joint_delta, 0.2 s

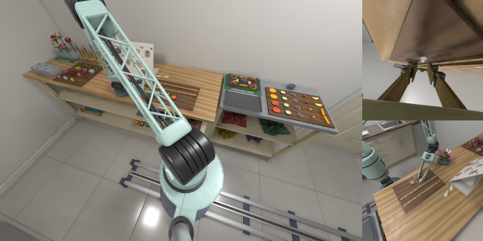R joints 34 61 102 -57 73 -15, 402 -571 45, -79 -43 -43, 48 -88 0, 34. Torso joints 165. Base. Camera 3 140 745, 18 -55 -81, -95 -31 0

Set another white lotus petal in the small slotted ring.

R501508499495495506500 B500500500
